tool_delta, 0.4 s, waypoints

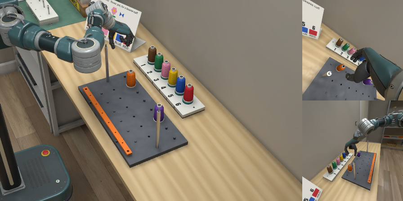R -110 1087 1586, -1 100 0, 89 1 46, 49, tips 15 14 125, 23 79 125, 7 78 125, -10 40 66, -22 40 59. Base. Camera 2140, 2 67 75, 100 -2 0

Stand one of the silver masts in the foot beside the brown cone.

R550453495500500498501t500500500i500500500m500500500r500500500l500500500 B500500500
